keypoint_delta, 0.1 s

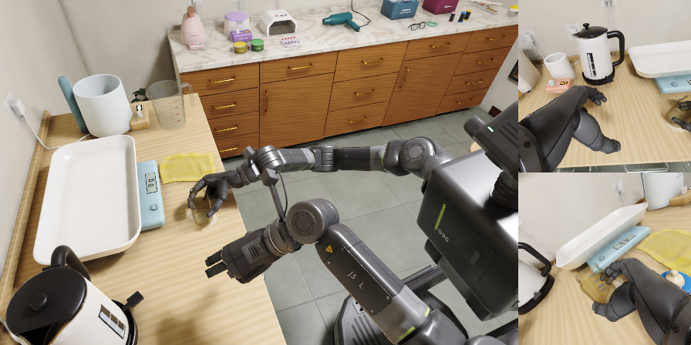R -153 690 563, -44 46 -77, -86 2 51, 45, tips 16 17 124, 24 76 125, 6 77 125, -10 43 56, -22 42 50. L -54 600 367, -25 87 42, 84 -2 55, 82, tips 15 2 124, 24 -95 126, 6 -96 126, -10 -40 66, -21 -39 60. Camera 1618, 0 70 71, 100 0 0

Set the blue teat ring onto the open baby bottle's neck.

R499502502488500506511500492t500505499i499497500m500498500r500499500l500500500 L493516508498486520488487520t500500500i500500500m500500500r500500500l500500500
